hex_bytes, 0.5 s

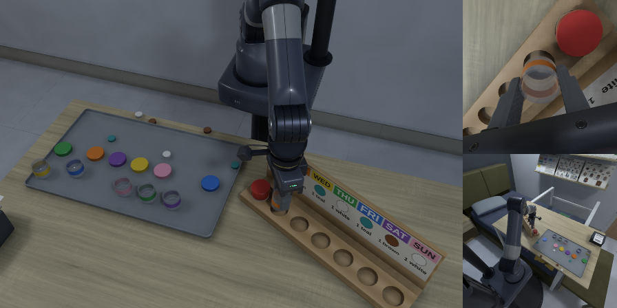R 101 799 601, 0 100 -1, -22 1 98, 40. Base. Camera 871, -1 74 68, 100 1 0

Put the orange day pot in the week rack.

8067F78487F97F37FEABB800800800
